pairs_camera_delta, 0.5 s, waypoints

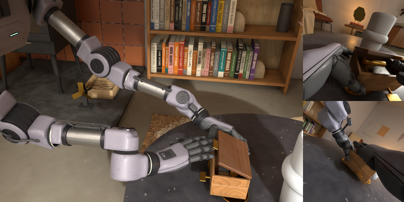R 105 196 885, 52 57 64, 73 -68 1, 29, tips 55 104 74, 30 143 97, 5 153 102, -20 144 98, -44 122 85. L 241 171 939, 9 92 -37, -99 10 1, 96, tips 14 13 122, 26 -108 124, 5 -108 125, -16 -108 121, -40 -103 103. Base. Camera 1048, 0 -86 -51

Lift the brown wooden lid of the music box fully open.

R: position x=+49 y=-45 z=-36 rotation rx=-0.5 ry=+3.9 rz=+2.7 grip=+1 thumb thumb_x=+0 thumb_y=+0 thumb_z=+0 index index_x=+0 index_y=+0 index_z=+0 ring ring_x=+0 ring_y=+1 ring_z=+0 little little_x=-1 little_y=+0 little_z=+0 | L: position x=-1 y=+1 z=-1 rotation rx=+0.0 ry=+0.1 rz=+0.1 grip=-3 thumb thumb_x=+0 thumb_y=+1 thumb_z=+0 index index_x=+0 index_y=+3 index_z=+0 middle middle_x=+0 middle_y=+0 middle_z=-1 ring ring_x=+0 ring_y=+0 ring_z=+0 little little_x=+0 little_y=-1 little_z=+0 | base forward=+0 left=+0 turn_left=+0.0
